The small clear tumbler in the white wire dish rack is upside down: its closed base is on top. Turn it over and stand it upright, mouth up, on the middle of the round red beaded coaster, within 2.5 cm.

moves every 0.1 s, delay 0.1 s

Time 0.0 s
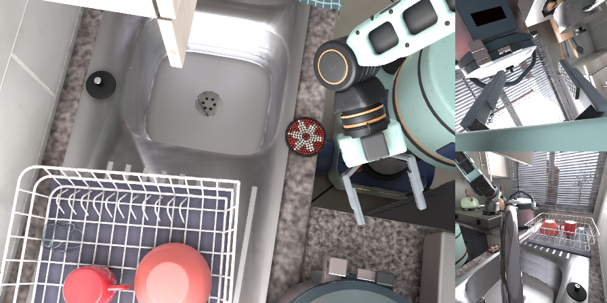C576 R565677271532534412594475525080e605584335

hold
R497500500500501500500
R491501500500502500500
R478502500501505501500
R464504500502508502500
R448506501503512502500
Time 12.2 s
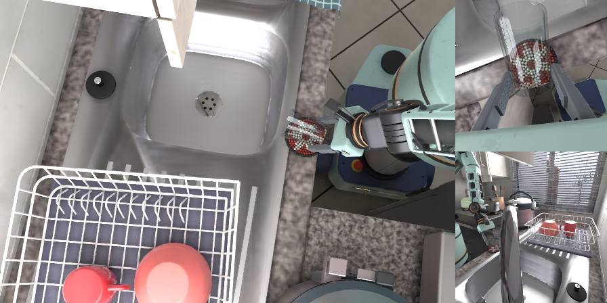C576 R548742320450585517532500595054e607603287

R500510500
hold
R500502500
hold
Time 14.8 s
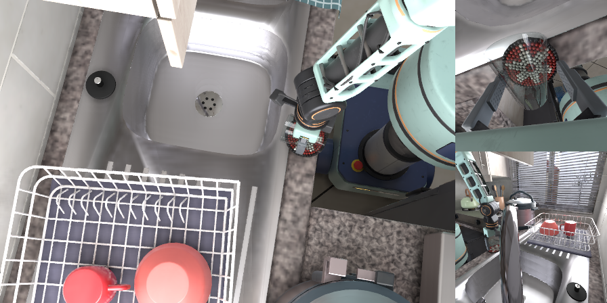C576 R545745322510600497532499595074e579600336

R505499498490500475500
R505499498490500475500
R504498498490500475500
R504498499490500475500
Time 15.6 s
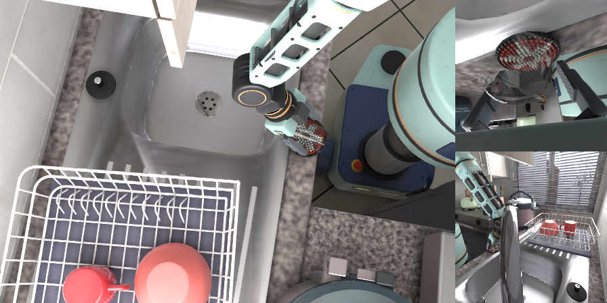C576 R547744321559578480532500595074e562619350

R502499499495500486500
hold
hold
hold
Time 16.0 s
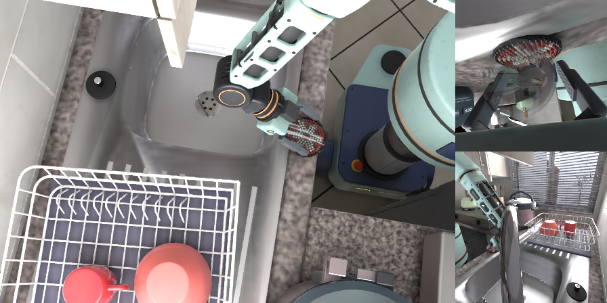C576 R548744320572565476532500595074e557628352

hold
hold
R499500497
R498499494500500500460
R498499494500500500460
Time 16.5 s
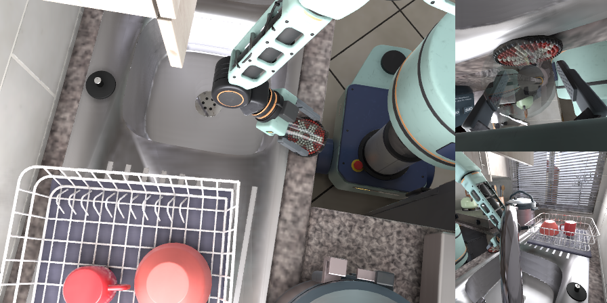C576 R548744320573564476532500595074e556628352

R499499496500500500460
R500500499
hold
R500500500500500500460
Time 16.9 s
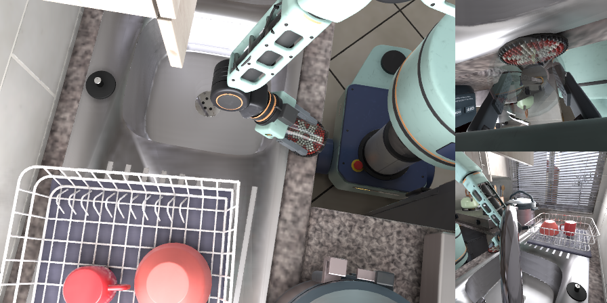C576 R548744319573564476532500595058e556629351

R500500500500500500490
R500498500500500501490
R500495500500500502490
R500491501502500507500
R499487501504500512500
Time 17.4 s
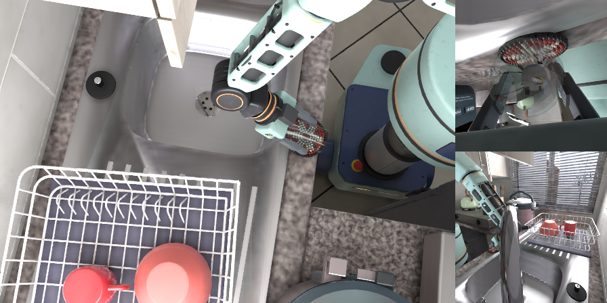C576 R547743318572565476532500595058e557628351

R498486502506500517500
R498487502508500520500
R498490502509500522500
R497492502509500524500
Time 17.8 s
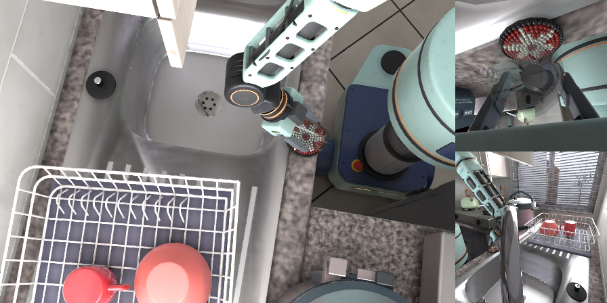C576 R547739319559578480532500595058e563618349

R497493502509500524500
R496494503508500524500
R496495503509500524500
R496496503509500524500
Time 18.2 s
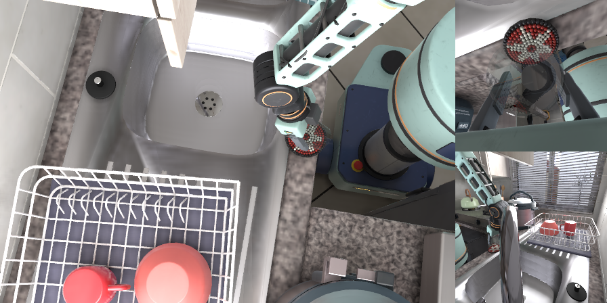C576 R546738320537592487532500595058e573605344

R497496503509500524500
R497496502509500524500
R496496503509500524500
R496497502509500524500
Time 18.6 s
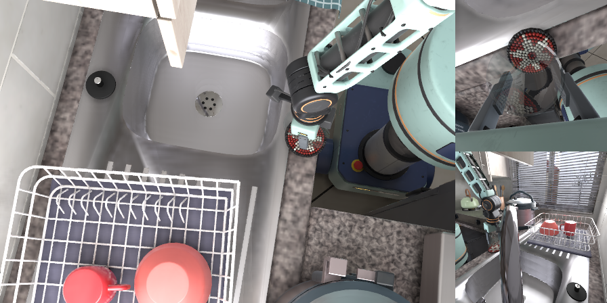C576 R545737320511599496532500595058e583597338

R496497502509500525500
R497498502509500524500
R497498502508500522500
R497499501507500520500
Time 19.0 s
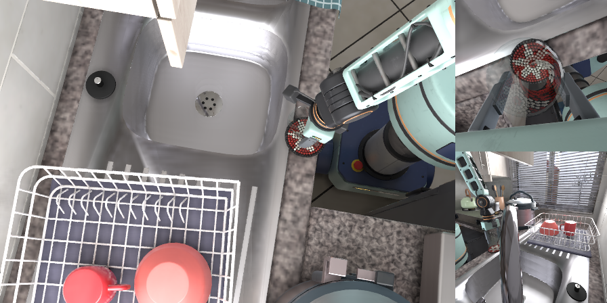C576 R544737321485599505532500595058e592592326

R497499501507500519500
R498499502507500519500
R498499502508500519500
R497500502508500520500
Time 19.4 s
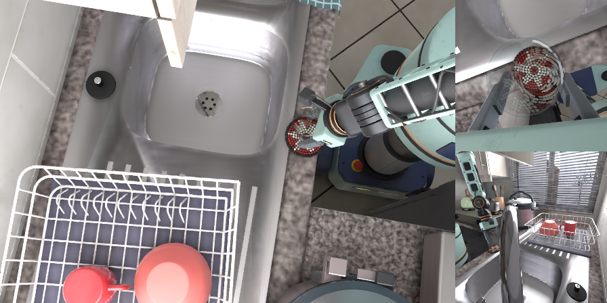C576 R543737321465593512532500595058e600594308

R496501503508500520500
R496503502507500517500
R498507502505500512500
R499509502503500507500
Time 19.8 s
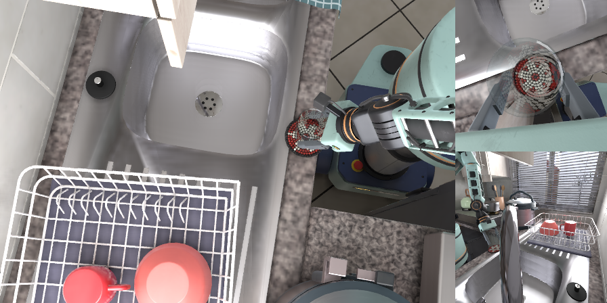C576 R542738322448583518532500595058e609603286

R499509502
R500506501
hold
hold
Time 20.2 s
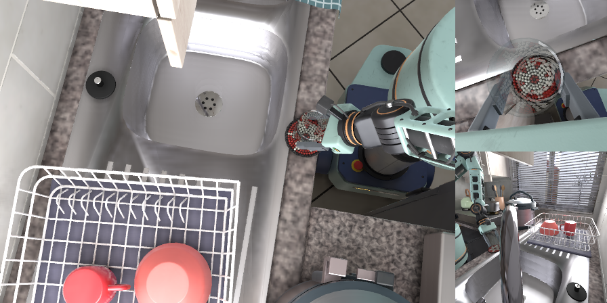C576 R542740322444581519532500595058e609609279

hold
R500501500
R500502500
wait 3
R500503500501500500522
hold
hold
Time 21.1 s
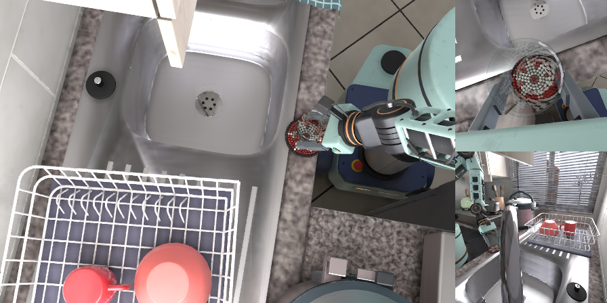C576 R542740322444581519532501595058e609610278

R500503500500500499500
hold
hold
R501497500
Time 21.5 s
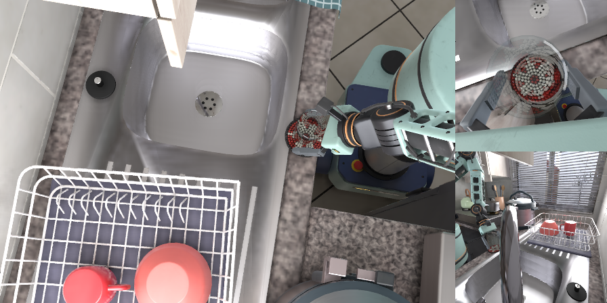C576 R542741322444581519533500595080e609611278

R501494500500500499500
R503487499
R506479499499500498500
R509468497499500497500
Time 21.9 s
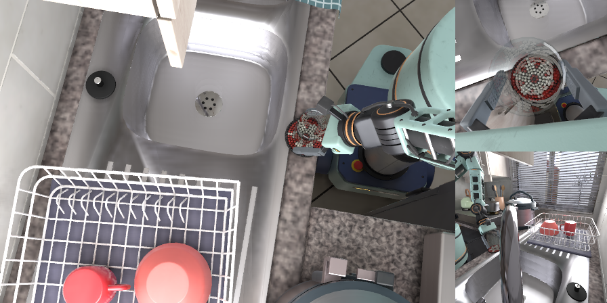C576 R542740322445581519532500595080e610609279

R512458496498500495500
R514449495498500494500
R516443494498500494500
R517442494498500494500
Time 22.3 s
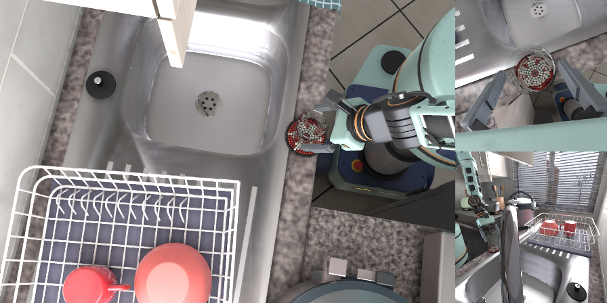C576 R545728321448584518532500595080e619596289

R517443494498500494500
R515451495498500495500
R511463497498500496500
R508476498499500497500
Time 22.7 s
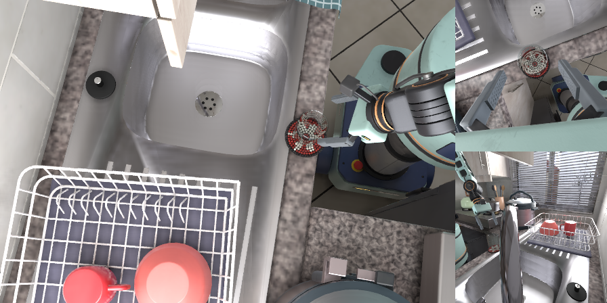C576 R550710319453587516532500595080e637584304

hold
hold
hold
hold
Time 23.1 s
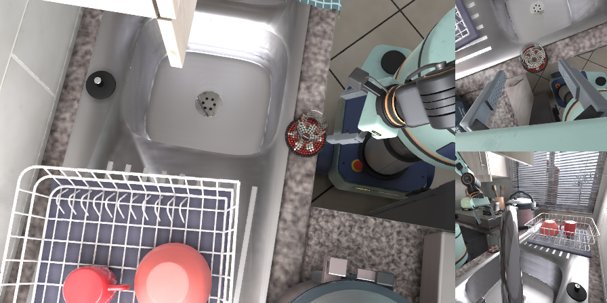C576 R552705318456588515532500595080e642581310

hold
hold
hold
hold
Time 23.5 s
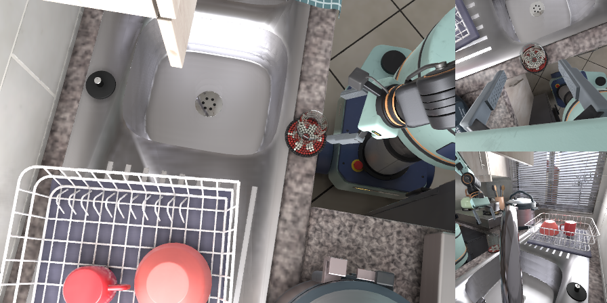C576 R552705318456588515532500595080e642581310

hold
hold
hold
hold
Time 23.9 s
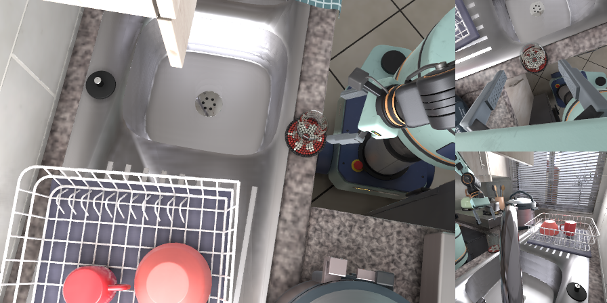C576 R552705318456588515532500595080e642581310

done
